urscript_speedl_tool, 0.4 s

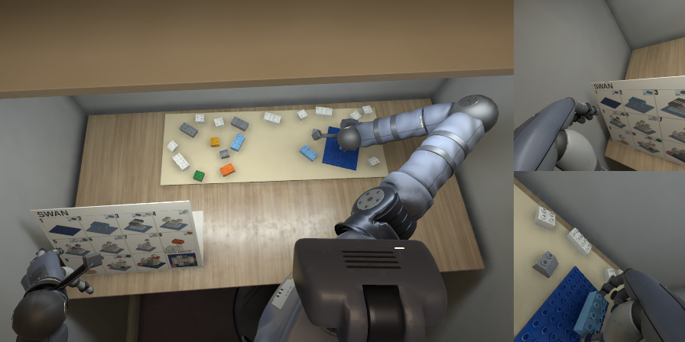R 344 1034 542, 24 97 -5, 18 0 98, 39, tips 16 11 125, 16 83 126, 6 46 62, -10 42 56, -22 42 50. L -402 757 58, 0 100 0, 74 0 -68, 96, tips 15 12 123, 21 -106 124, 4 -106 125, -13 -107 122, -28 -104 102. Camera 1098, 2 93 37, 100 -2 0

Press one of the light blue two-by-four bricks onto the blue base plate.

speedl(in_tool([-0.027, 0.005, 0.039, 0.03, 0.02, 0.12]), a=5) # right
rq_move(193) # right
set_thumb([0.000, 0.000, 0.000]) # right
set_index([0.000, 0.000, 0.000]) # right
set_middle([0.000, 0.000, 0.000]) # right
set_ring([0.000, 0.000, 0.000]) # right
set_little([0.000, 0.000, 0.000]) # right
speedl(in_tool([0.000, 0.000, 0.000, 0.00, 0.00, 0.00]), a=5) # left
rq_move(0) # left
set_thumb([0.000, 0.000, 0.000]) # left
set_index([0.000, 0.000, 0.000]) # left
set_middle([0.000, 0.000, 0.000]) # left
set_ring([0.000, 0.000, 0.000]) # left
set_little([0.000, 0.000, 0.000]) # left
